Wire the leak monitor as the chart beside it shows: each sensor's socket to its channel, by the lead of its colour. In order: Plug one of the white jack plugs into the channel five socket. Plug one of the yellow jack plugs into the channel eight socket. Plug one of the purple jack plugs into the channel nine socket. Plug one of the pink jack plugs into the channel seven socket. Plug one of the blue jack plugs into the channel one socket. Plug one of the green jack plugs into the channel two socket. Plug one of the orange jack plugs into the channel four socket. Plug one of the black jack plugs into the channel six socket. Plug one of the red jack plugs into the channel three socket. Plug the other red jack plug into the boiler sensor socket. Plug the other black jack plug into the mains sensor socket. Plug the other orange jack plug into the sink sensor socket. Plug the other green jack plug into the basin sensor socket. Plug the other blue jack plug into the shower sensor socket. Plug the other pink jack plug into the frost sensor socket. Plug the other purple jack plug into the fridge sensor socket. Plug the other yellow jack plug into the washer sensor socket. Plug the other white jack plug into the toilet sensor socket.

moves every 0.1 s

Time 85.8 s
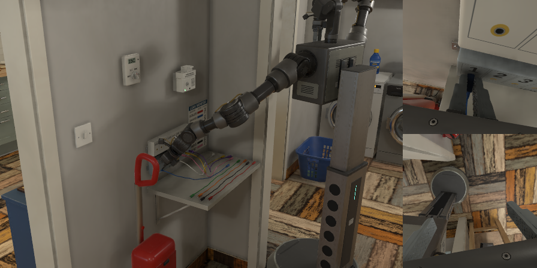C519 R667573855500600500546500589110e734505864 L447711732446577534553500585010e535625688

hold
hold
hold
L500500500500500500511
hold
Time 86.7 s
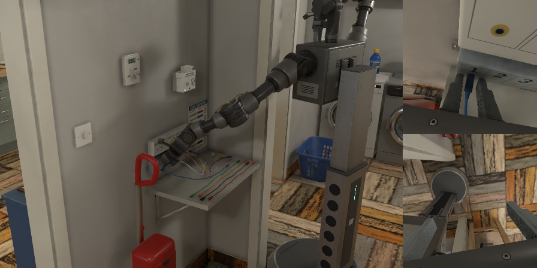C519 R667573855500600500546500589110e734505864 L447711732446577534553500585021e535626688

L515483491500496500503
L524482486500491501500
L531489485500485501500
L535497485501480500500
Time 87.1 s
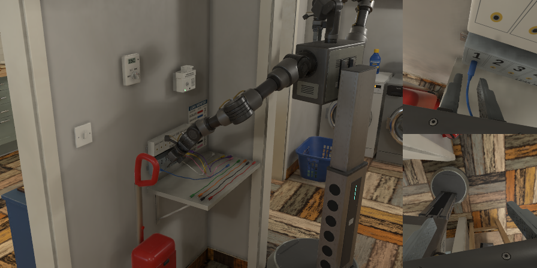C519 R667573855500600500546500589110e734505864 L456706727442577527542501591024e538618677

L535500485501479500503
R499500501 L534503485500479500500
L534504485500479500500
L533507485500480500500
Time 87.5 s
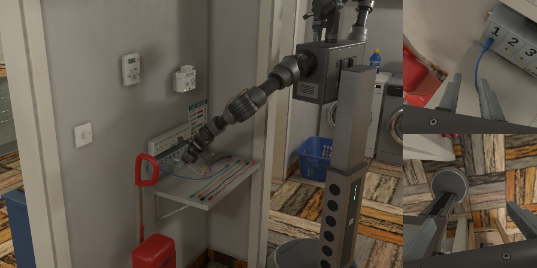C519 R667573855500600500546500589110e734505864 L469707721436576509514500599027e542614670

L534510485500480500500e507506496
L533513486499479500500
L532516486499479500500
L531518486500480500500
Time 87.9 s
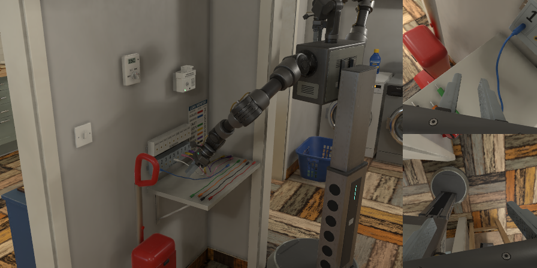C519 R667573855500600500546500589110e734505864 L483712715436576490485500599027e546619669

L529520487500480500500
L524522487500480500500
L516526487500479500500
L506525489500481500500
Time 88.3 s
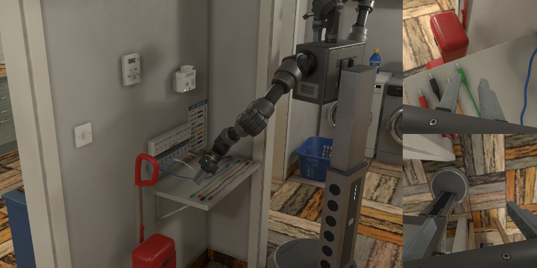C519 R667573855500600500546500589110e734505864 L492719709441576475461500592027e553631670

L498523492500485500500
L496516495499490500500
hold
hold
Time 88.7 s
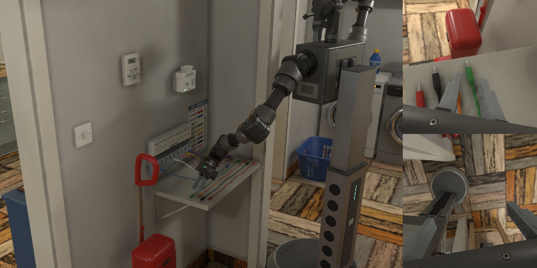C519 R667573855500600500546500589110e734505864 L491728706447576464444500583027e556640676

hold
hold
L499501499
L495507497e495499504
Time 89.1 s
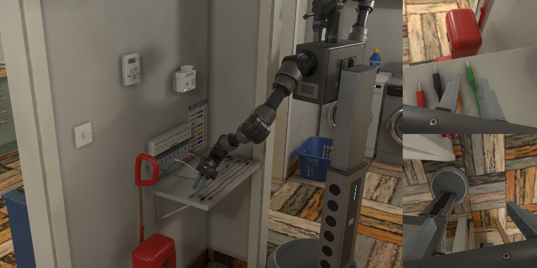C519 R667573855500600500546500589110e734505864 L492727706446576464444500583027e556640676

L490513495
L489515495
L491513495
L495509496
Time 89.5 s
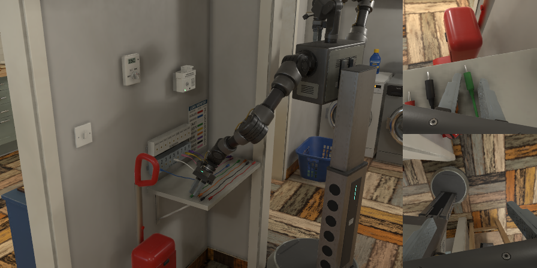C519 R667573855500600500546500589110e734505864 L488733704447576463444500583027e554641679

L498504498
hold
L499501500500500499472
hold
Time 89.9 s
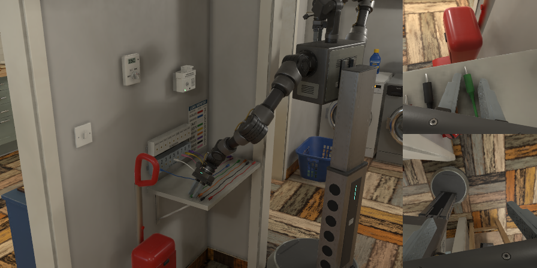C519 R667573855500600500546500589110e734505864 L487734704447576464444500583027e554641679

hold
L500501499500500500500
hold
hold
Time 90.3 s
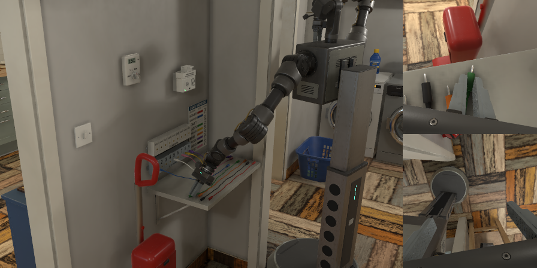C519 R667573855500600500546500589110e734505864 L487734704447577464444500583010e554641679

hold
hold
L499488500500503500500
L498474502500508500500
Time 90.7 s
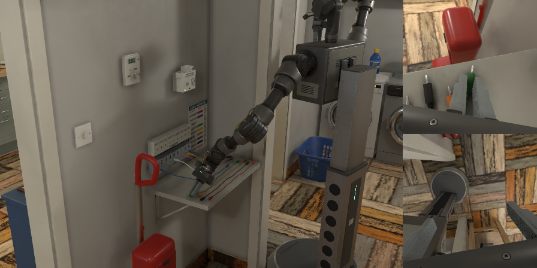C519 R667573855500600500546500589110e734505864 L487733704446577465445500584010e554640678

L495465504500513500500
L495465505500517500500e486461478
L493464507500520500500
L493467509500521500500
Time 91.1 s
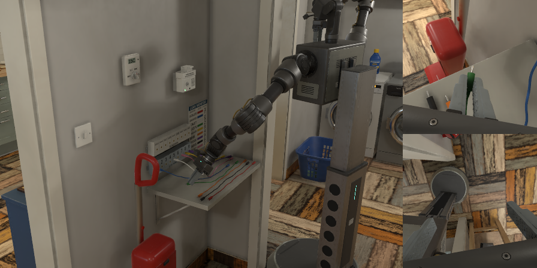C519 R667573855500600500546500589110e734505864 L485717707439576480469500595010e549626670

L489471514500521500500
L485477518500520500500
L481482522500520500500
L478486525501520500500
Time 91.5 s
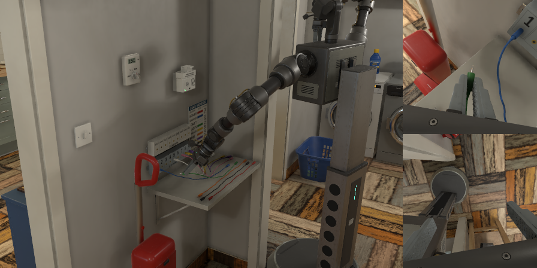C519 R667573855500600500546500589110e734505864 L478708715436576498497501600010e543613668

L476490527501520500500
L475494529500521500500
L475499529500521500500
L475503528500521500500
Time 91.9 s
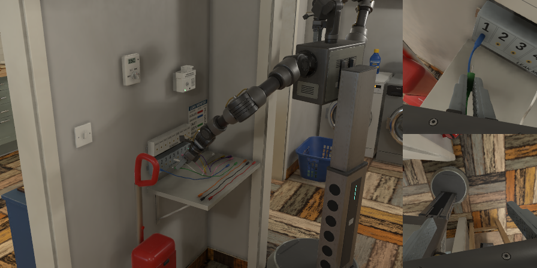C519 R667573855500600500546500589110e734505864 L469706726438577516526500597010e541614671

L475507524500520500500
L476510522501520500500
L479511518501517500500
L484509513500513500500
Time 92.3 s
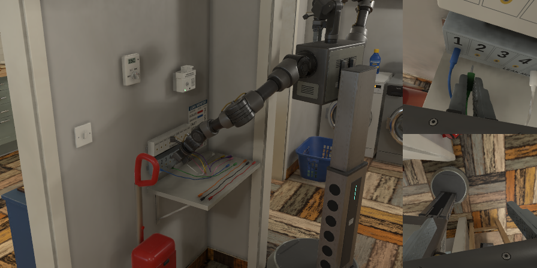C519 R667573855500600500546500589110e734505864 L459710735444576532549500587010e539622678

L492506507500507500500
hold
hold
hold
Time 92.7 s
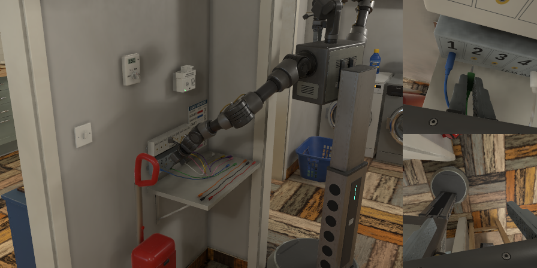C519 R667573855500600500546500589110e734505864 L458711736445576534553500585010e539624680

hold
L497500501499500500500
L495500503
L493500504
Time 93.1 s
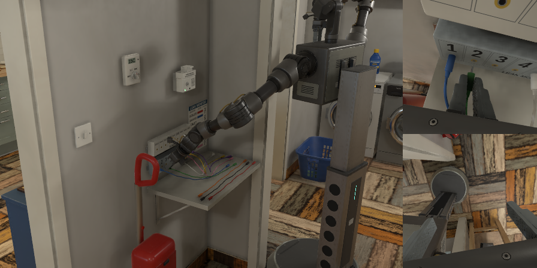C519 R667573855500600500546500589110e734505864 L457711736445577534553500585010e538624681

L493499505
L492500506
L490500506
L489499507
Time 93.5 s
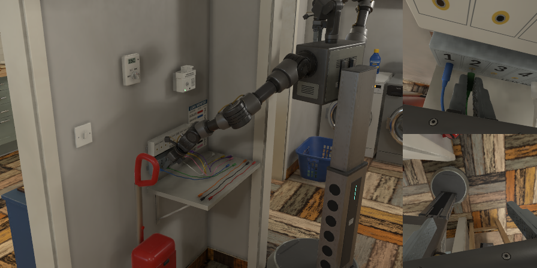C519 R667573855500600500546500589110e734505864 L454711738446577534553500585010e537626685

L489499507
L489499506
L489499506501500501500
L490499505
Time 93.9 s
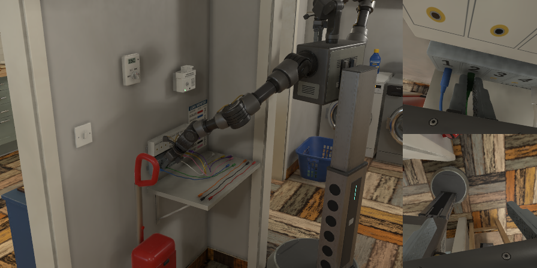C519 R667573855500600500546500589110e734505864 L453711739447578533553500585010e536627688

hold
L495499502
L499499500
L501499499
L503499498
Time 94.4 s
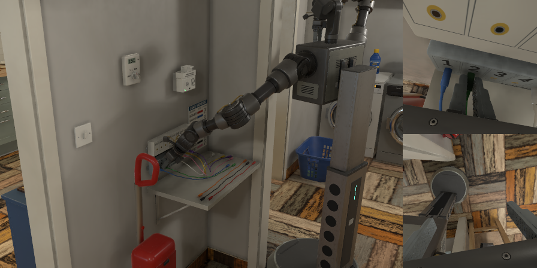C519 R667573855500600500546500589110e734505864 L453711739446577534553500585010e536627686

hold
hold
L501499500 B500500500
hold
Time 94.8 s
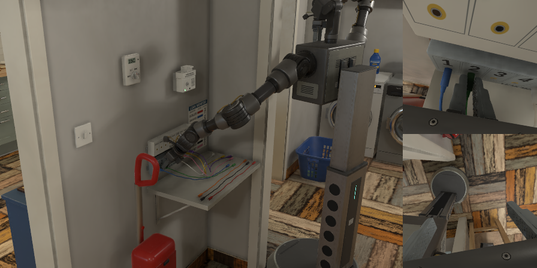C519 R667573855500600500547500588110e734505864 L453711739445577534553500585010e536627686

hold
hold
L501499500500500500512
hold
hold
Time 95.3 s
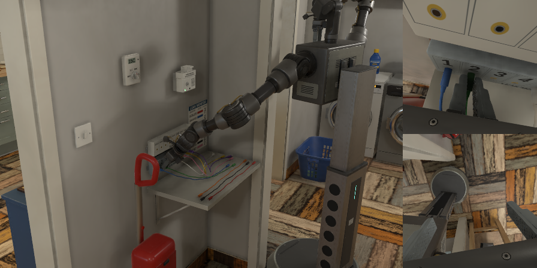C519 R667573855500600500547500588110e734505864 L453711739446577534553500585014e536627686

hold
L501499499
L506491496500498500500
L514482491500496500500
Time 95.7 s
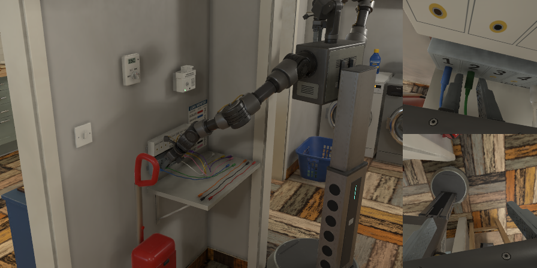C519 R667573855500600500547500589110e734505864 L454710739445577533552500585022e537626685

L523483486500491500500
L530492484500485500500
L533498483500481500500
L533500483500480500503
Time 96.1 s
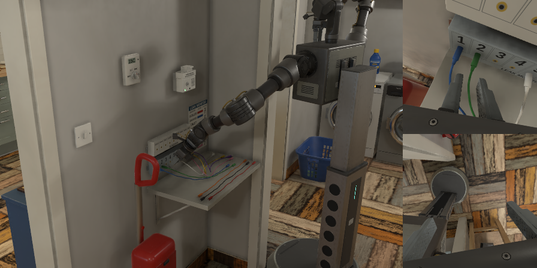C519 R667573855500600500547500589110e734505864 L464706732440577523536500593022e540618675

L532501483500480500500
L532503483500481500500
L532505483500481500500
L533507483500481500500e508504494
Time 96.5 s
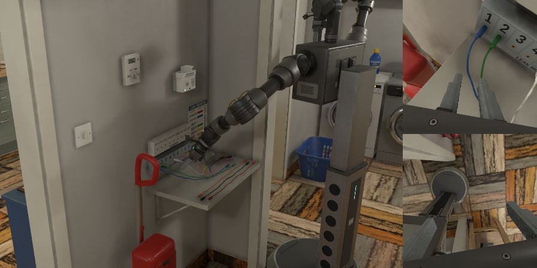C519 R667573855500600500547500588110e734505864 L477706725436577506509500600025e543617670

L532510483500481500500e509509496
L531512484499481500500e512516498
L531515484499480500500e515521499
L531516485500480500500
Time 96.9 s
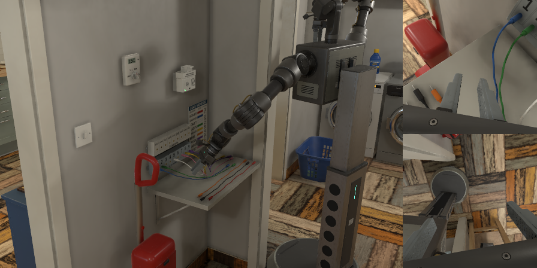C519 R667573855500600500547500588110e734505864 L490711718437577488482500598025e548622668

L530518485500481500500
L528518485500481500500
L520521485500480500500
L512524487500481500500
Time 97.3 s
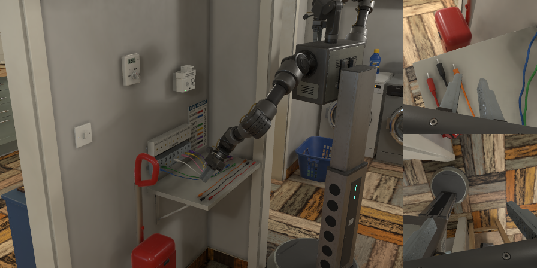C519 R667573855500600500547500589110e734505864 L501719712443577472455500589025e557633669

L504524490499484500500
L498521492499487500500
L497513496500492500500
L499505498
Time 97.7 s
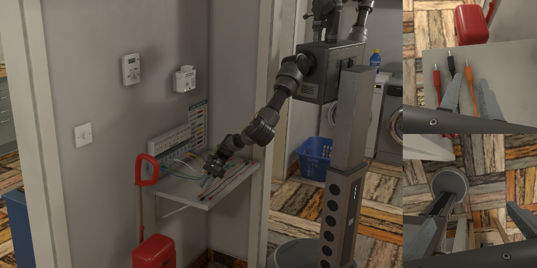C519 R667573855500600500547500588110e734505864 L501727708449577461439500580025e561643674

L500500499500499500500
hold
hold
L495507496
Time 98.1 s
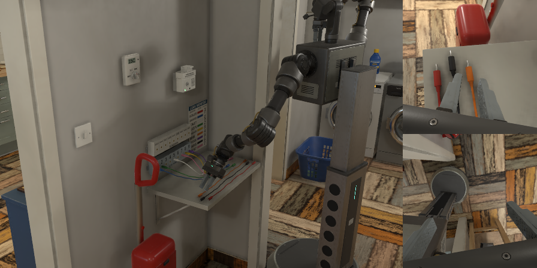C519 R667573855500600500547500589110e734505864 L501727708449577461439500579025e562643674

L491514493
L490516491
L491513493e492499505
L494509495
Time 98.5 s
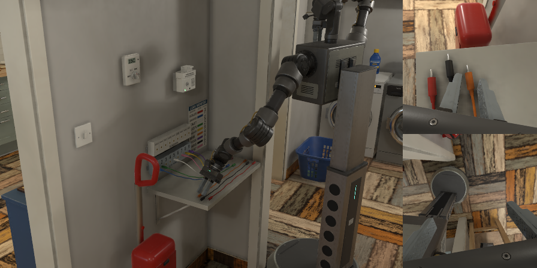C519 R667573855500600500547500589110e734505864 L497733705450577460439500579025e559643676

L497504498
hold
L500501500
hold
L500501500500500500475
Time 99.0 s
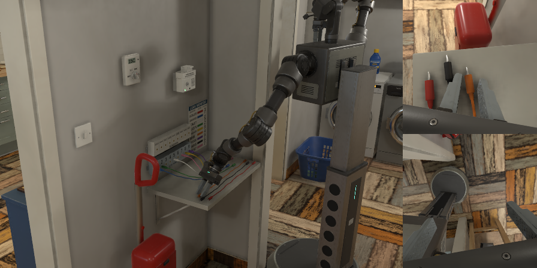C519 R667573855500600500547500588110e734505864 L497734704449577461439500579025e558643677

hold
hold
hold
hold
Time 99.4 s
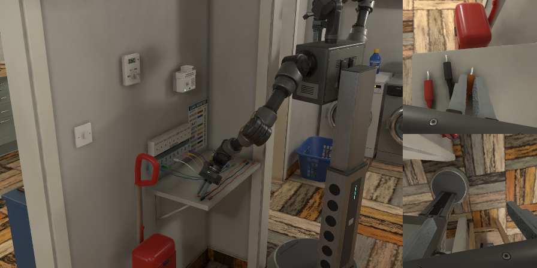C519 R667573855500600500547500588110e734505864 L496734705449577461439500579011e558643677

hold
hold
hold
L500488501500503499500
L498475503500507499500
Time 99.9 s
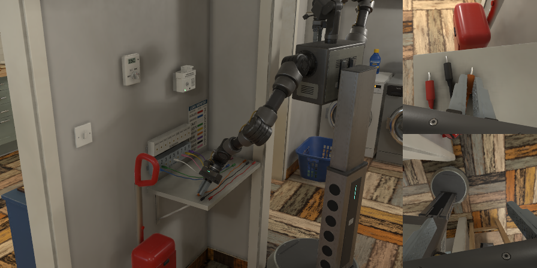C519 R667573855500600500547500589110e734505864 L496731705448577462441500581010e558642676

L495465506500512500500
L494463508500516501500e488466480
L493465512500518500500e483462483
L491468515500519500500e481462487
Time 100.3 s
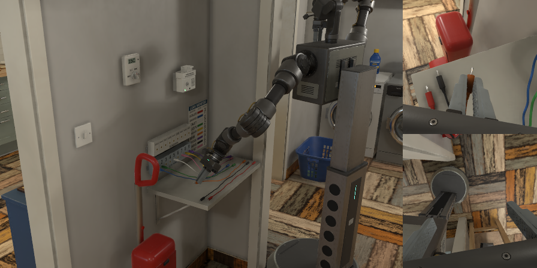C519 R667573855500600500547500589110e734505864 L494717709441577475461500592010e554630669

L489473519500519500500
L487478523500519500500
L484483528500520500500
L482487532500520500500
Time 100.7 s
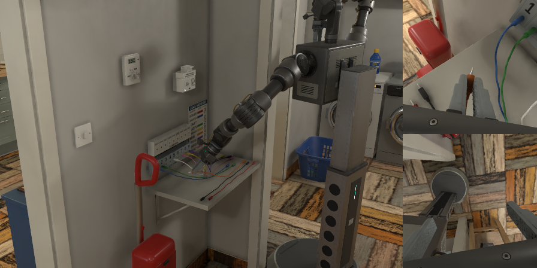C519 R667573855500600500547500588110e734505864 L490709718437577489484500599010e547619667

L481490534500519500500
L480493535500519500500
L481495536501519500500
L481498536501519500500
